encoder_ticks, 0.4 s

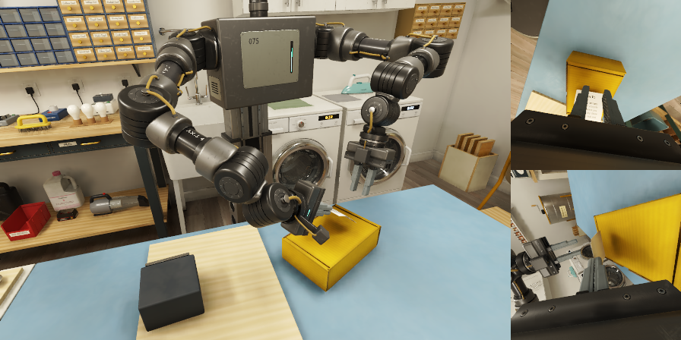R joints 74 32 -98 72 -35 46 -50, 558 -95 923, -20 86 -47, 10 -46 -88, 0. L joints 84 18 -96 97 -67 -9 89, 524 51 918, 10 -26 -96, 97 23 4, 25. Torso joints 782. Base. Camera 963 -462 1304, -81 37 -45, 44 90 -5
2886,2410,929,2868,1649,2569,1476,0,3001,2253,956,3152,1288,1944,3066,25,782,0,0,2048

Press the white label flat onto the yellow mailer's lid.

2862,2390,912,2823,1663,2584,1449,0,2957,2150,940,3016,1322,1928,3026,25,782,0,0,2048
